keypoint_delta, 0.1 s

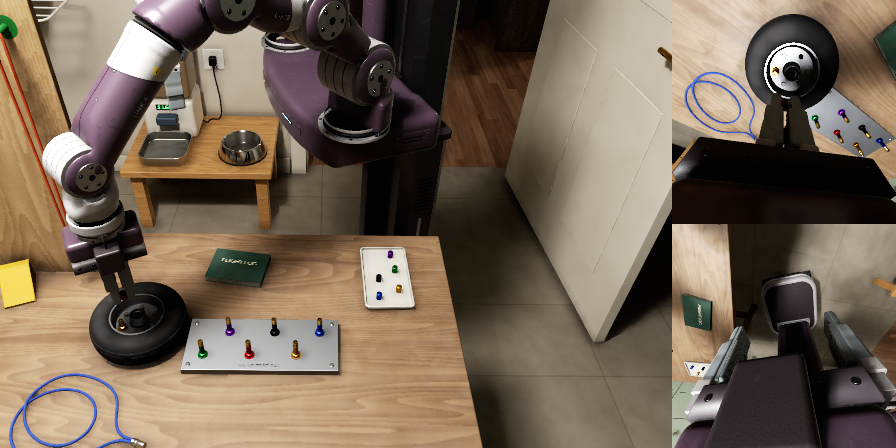R -295 510 973, 0 100 0, -36 0 93, 94. L -301 625 573, 1 100 1, 90 -1 44, 9. Base. Camera 747, 1 65 76, 100 -2 0

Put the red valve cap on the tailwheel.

R500500500 L497503501495500501507500498 B500500500
